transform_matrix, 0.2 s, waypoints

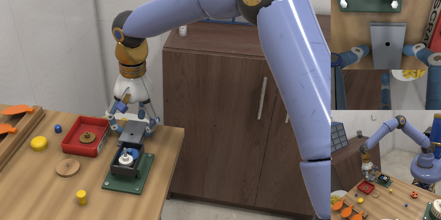R 505 -297 23, 0 1 -100, 92 -38 0, 67, tips 0 -41 147, 36 20 146, -36 20 146. Camera 188 353 600, 28 -75 -60, -94 -34 -1
matrix: 0.381 0.924 0.004 0.505 0.924 -0.381 0.005 -0.297 0.007 0.002 -1.000 0.023; gripper: 0.067; thumb: 0.000 -0.041 0.147; index: 0.036 0.020 0.146; middle: -0.036 0.020 0.146

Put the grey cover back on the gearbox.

matrix: 0.393 0.919 0.008 0.506 0.919 -0.394 0.011 -0.297 0.013 0.003 -1.000 0.020; thumb: 0.000 -0.041 0.146
